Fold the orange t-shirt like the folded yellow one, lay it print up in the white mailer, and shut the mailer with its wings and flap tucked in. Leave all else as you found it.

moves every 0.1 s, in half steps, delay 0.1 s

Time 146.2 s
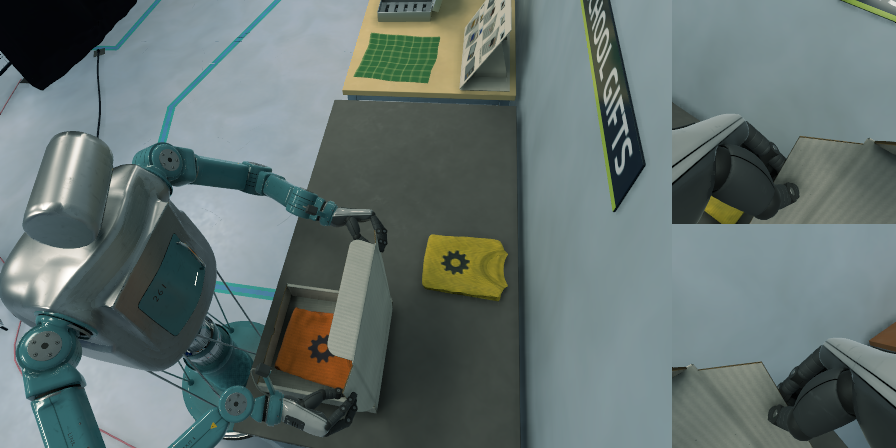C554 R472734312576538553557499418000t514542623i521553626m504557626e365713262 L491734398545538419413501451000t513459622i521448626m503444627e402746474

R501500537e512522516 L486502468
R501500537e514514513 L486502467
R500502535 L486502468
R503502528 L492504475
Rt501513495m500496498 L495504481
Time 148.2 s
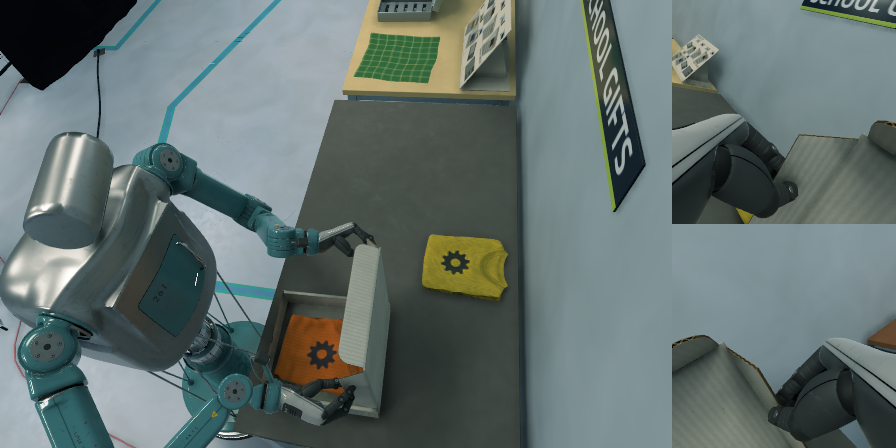C554 R471733316577538551556500417000t513541623i517556627m504556626e367717264 L488734393578537449445500416000t512457622i520447626m504445627e402754447

L500502482e513490493
Rt498521490i496482492m500496498 Le512492497
hold
hold
hold
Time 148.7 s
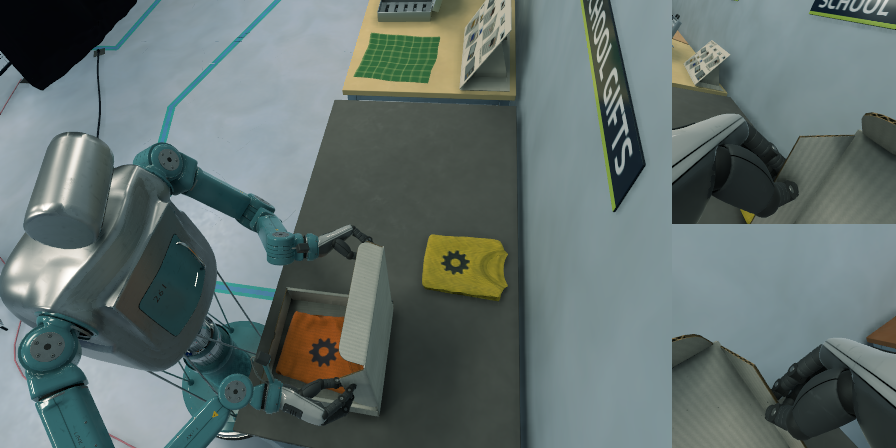C554 R471734317577538552556501417000t516541623i523556627m504555625e367717264 L488734392579537452448500415000t513457622i520446626m504445627e404753447

R503500520500506498500t497519492m500496499 L494502483500502500500
R502500526500518498500 L490504478500500500500t504485494i500518493m501510495
R501500529501522498500e531542542 L490504478e506496490
R503500528501522498500 L493504479500502502500e512490499
R502500526500520500500t497517492i497482493m501497499 L493502481e512490499
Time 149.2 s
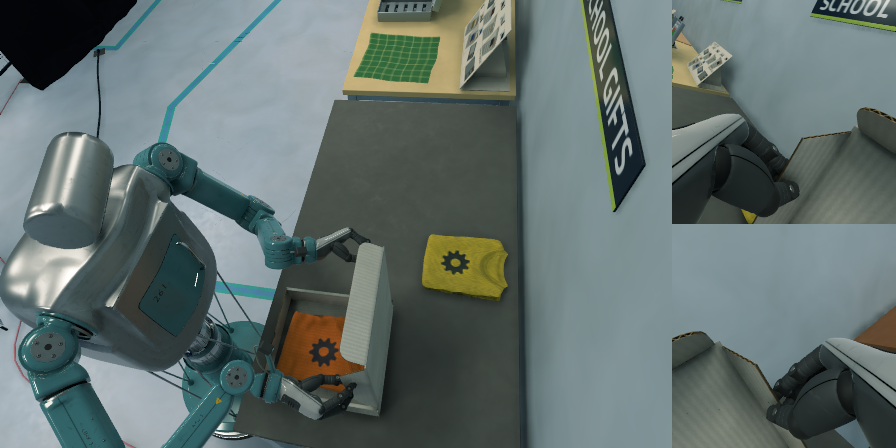C554 R471734318583538541545500411000t516542623i523557627m504555626e371722269 L487734390580537453450501414000t514458623i521445627m504445627e404753445

R502500526500520500500e530532544 L495502481500502502500t502485493i499518492m500508496e512492497
R504500526501520498500e527540551 L495502481e508494492
R504502526501520498500e527534551 L495502479500502502500e503496489
R504502526500518498500e529522549 L495502479
R506502525500518500500e527524551 L495502479
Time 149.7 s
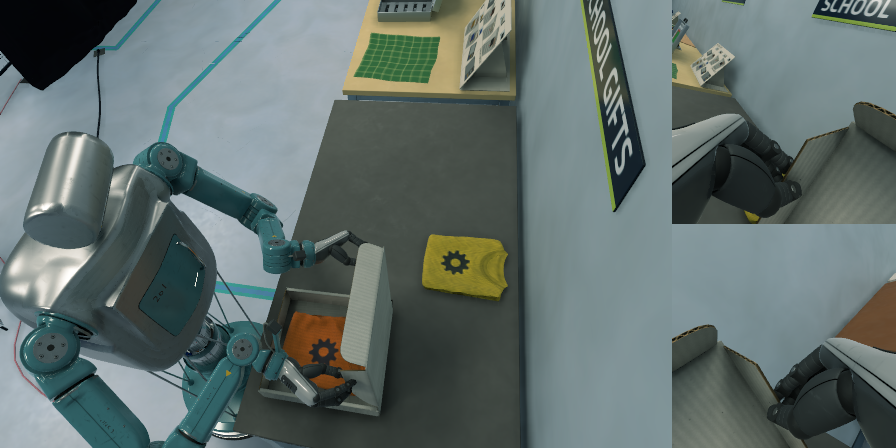C554 R471734321590538522524500403000t515542623i521558627m504556626e378730280 L486734389581537455451501413000t516459623i524445627m504446626e406751445

R506502523500516500500t496516492e523524552 L497502478500504502500m501506497
R508502523500514500500e520522547 L496502476
R508502523e513518534 L496502476500504502500
R507502521e504514524 L498502476t498483493i495519492m500505498
R507502521e500514518 L498502476500504500500
